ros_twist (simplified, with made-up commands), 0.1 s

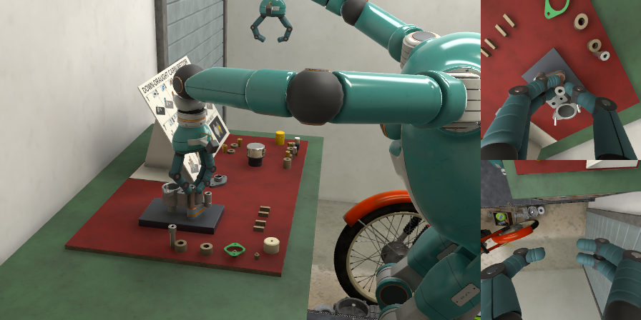R 540 -526 297, 1 0 -100, 100 1 1, 42, tips 0 -30 129, 12 29 130, -12 29 130. L 593 276 115, 0 -1 -100, 66 75 -1, 7, tips 0 13 145, 12 -8 145, -12 -13 147. Base. Camera 304 1259 610, 17 -91 -39, -98 -19 2

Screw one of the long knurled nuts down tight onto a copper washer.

right_twist: {linear: {x: 0.000, y: 0.000, z: 0.000}, angular: {x: 0.00, y: 0.00, z: 0.00}}
right_gripper: {position: 0.042}
right_thumb: {thumb_x: 0.000, thumb_y: 0.000, thumb_z: 0.000}
right_index: {index_x: 0.000, index_y: 0.000, index_z: 0.000}
right_middle: {middle_x: 0.000, middle_y: 0.000, middle_z: 0.000}
left_twist: {linear: {x: 0.015, y: 0.006, z: -0.005}, angular: {x: -0.10, y: -0.06, z: -1.96}}
left_gripper: {position: 0.004}
left_thumb: {thumb_x: 0.000, thumb_y: 0.000, thumb_z: 0.000}
left_index: {index_x: 0.000, index_y: 0.000, index_z: 0.000}
left_middle: {middle_x: 0.000, middle_y: 0.000, middle_z: 0.000}
cmd_vel: {linear: {x: 0.000, y: 0.000}, angular: {z: 0.00}}
